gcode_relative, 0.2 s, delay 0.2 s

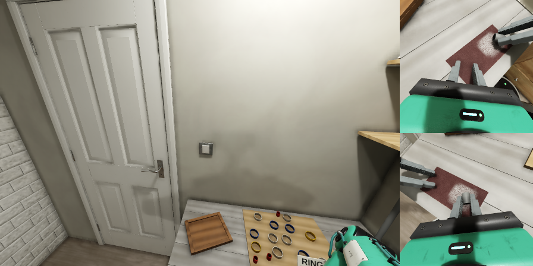R 305 -261 786, 70 6 -71, 9 -100 0, 20. L 381 -155 776, 7 -69 -72, -99 -10 0, 30. Base. Camera 137 -39 1603, 85 -38 -35, -41 -91 0

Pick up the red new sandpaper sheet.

T1 G91 G1 X0.5 Y-0.1 Z-1.2 A0.0 B0.0 C0.0 S0.0
